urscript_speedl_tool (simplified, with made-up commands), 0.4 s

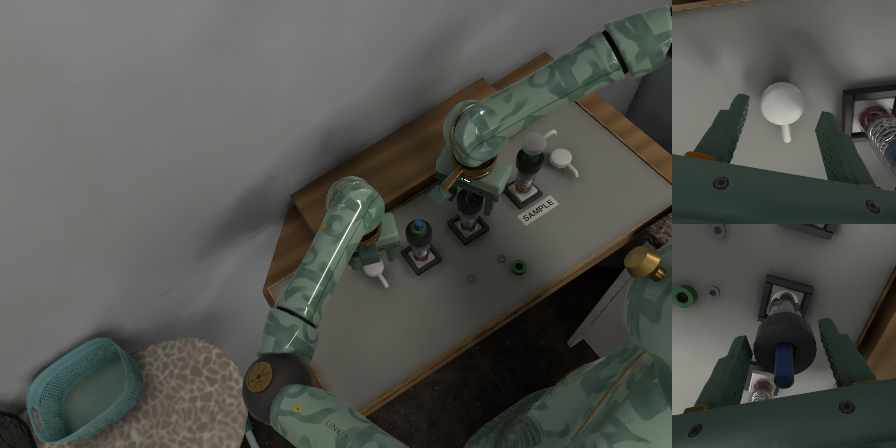R 81 851 465, -1 100 -1, -85 0 53, 58. L -105 907 392, 0 100 0, 98 0 18, 58. Base. Camera 978, -17 87 45, 98 19 0

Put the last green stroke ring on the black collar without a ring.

right: speedl(in_tool([0.001, 0.001, -0.022, 0.00, 0.00, 0.00]), a=5)
right: rq_move(120)
left: speedl(in_tool([0.000, 0.000, 0.000, 0.00, 0.00, 0.00]), a=5)
left: rq_move(120)
set_base([0.000, 0.000, 0.000])
